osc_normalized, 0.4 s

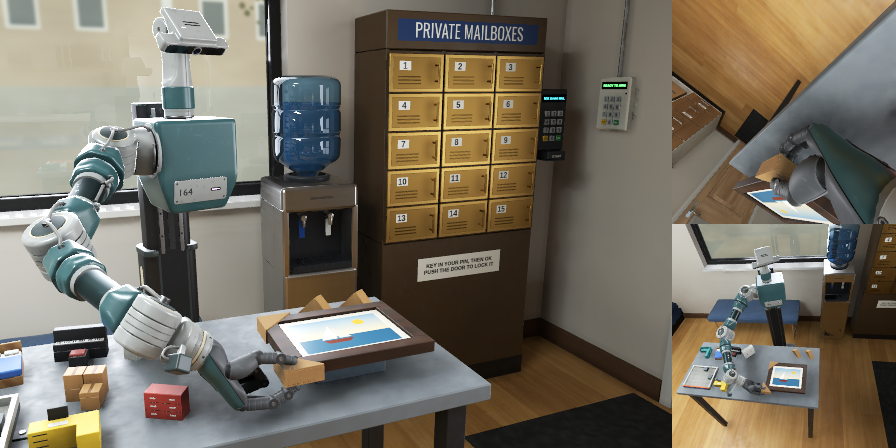R 708 -120 58, 25 97 1, 4 0 -100, 23, tips 15 27 125, 24 64 125, 6 64 126, -10 43 56, -22 42 50. Base. Camera 1387 -543 479, -78 59 -23, 60 80 0

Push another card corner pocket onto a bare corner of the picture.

[-0.026, 0.049, 0.001, 0.000, 0.000, 0.000, 0.84, 0.000, 0.000, 0.000, 0.000, 0.000, 0.000, 0.000, 0.000, 0.000, 0.000, 0.000, 0.000, 0.000, 0.000, 0.000, 0.000, 0.000, 0.000]
